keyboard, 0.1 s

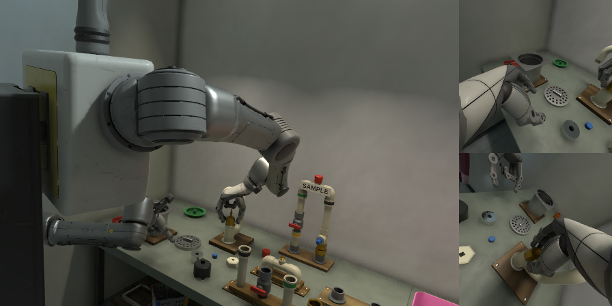R 54 527 1183, 4 100 6, -96 2 28, 35, tips 14 25 134, 26 77 135, 7 76 135, -11 43 71. L -155 541 1058, 53 77 35, 56 0 -83, 33, tips 13 -17 134, 16 -85 136, 7 -47 80, -11 -44 71. Base. Camera 633, 2 23 97, 100 -9 0

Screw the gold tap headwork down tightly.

R> x1 thumb 1 2 0 index 0 -2 0 middle 0 -2 0 L> x1
